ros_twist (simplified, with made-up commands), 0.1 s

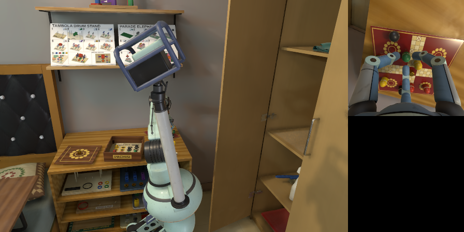R -191 -630 41, -5 11 -99, 100 -7 -6, 32, tips 0 -24 147, 21 12 146, -21 12 146. Base. Camera 86 1085 858, -18 -91 -36, -98 19 1

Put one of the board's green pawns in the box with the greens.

twist: {linear: {x: 0.000, y: -0.001, z: -0.042}, angular: {x: 0.00, y: 0.00, z: 0.00}}
gripper: {position: 0.031}
thumb: {thumb_x: 0.000, thumb_y: 0.025, thumb_z: 0.000}
index: {index_x: -0.017, index_y: -0.007, index_z: 0.001}
middle: {middle_x: 0.020, middle_y: -0.011, middle_z: 0.000}
cmd_vel: {linear: {x: 0.000, y: 0.000}, angular: {z: 0.00}}
